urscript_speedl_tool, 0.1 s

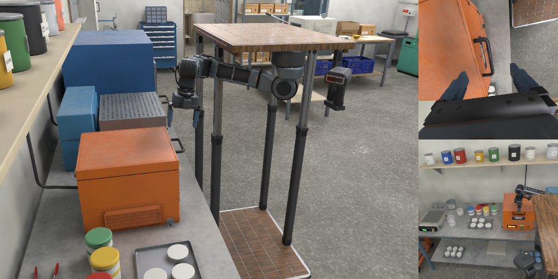R -99 528 1321, -12 99 -2, 96 13 26, 94. Camera 883, 1 41 91, 100 -2 0

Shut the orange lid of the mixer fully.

halt
